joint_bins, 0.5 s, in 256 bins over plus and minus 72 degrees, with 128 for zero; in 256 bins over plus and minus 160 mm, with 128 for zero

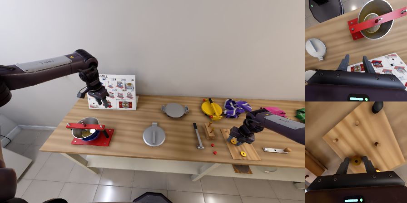R joints 79 51 -124 51 -50 19 -51, 504 -514 24, 0 0 -100, -49 -87 0, 46. L joints 110 43 -122 73 -77 19 96, 572 341 254, -1 0 -100, 37 93 -1, 42. Torso joints 882. Base. Head 4 45. Camera 139 5 735, 71 5 -71, 7 -100 0

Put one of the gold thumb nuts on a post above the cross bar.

128 128 128 128 128 128 128 1 128 128 128 128 128 128 128 97 128 128 128 128 128 128
